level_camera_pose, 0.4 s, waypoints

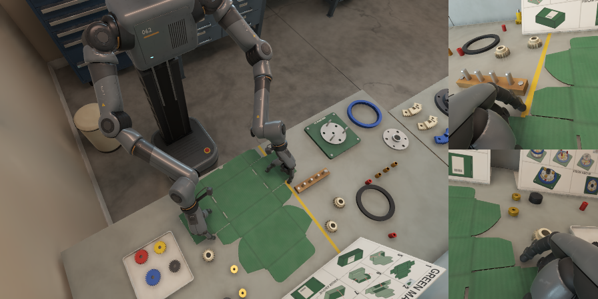R -40 1014 208, 37 92 15, 6 14 -99, 58, tips 17 -5 124, 28 97 125, 6 44 75, -13 40 67. L 255 1015 423, -26 92 -30, -92 -13 38, 59, tips 17 5 123, 28 -99 124, 6 -44 75, -13 -41 67. Base. Camera 1892, 1 88 47, 100 -2 0
R490754302537592515506514401058t500500500i500500500m500500500r500500500 L564754356474592470408487538059t500500500i500500500m500500500r500500500 B500500500

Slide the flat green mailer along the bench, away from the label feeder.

R487754311536592516506515401056i499496501 L560754361473592471409486538059i500504501
